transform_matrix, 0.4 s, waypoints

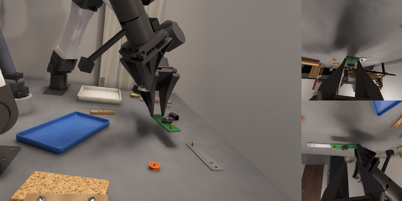R 324 -127 895, 52 34 -78, -56 83 -1, 27. L 383 -60 811, 15 -65 -75, 98 18 5, 29. Camera 240 -649 993, 19 95 -24, 98 -16 14
right matrix: -0.646 -0.558 0.521 0.324 -0.441 0.830 0.342 -0.127 -0.623 -0.009 -0.782 0.895; gripper: 0.027
left matrix: -0.102 0.983 0.153 0.383 0.741 0.178 -0.647 -0.060 -0.663 0.048 -0.747 0.811; gripper: 0.029

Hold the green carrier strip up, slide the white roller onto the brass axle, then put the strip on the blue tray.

right matrix: -0.638 -0.558 0.530 0.329 -0.436 0.830 0.348 -0.124 -0.634 -0.009 -0.773 0.896; gripper: 0.022
left matrix: -0.084 0.993 0.082 0.345 0.758 0.117 -0.641 -0.034 -0.646 0.008 -0.763 0.853; gripper: 0.024
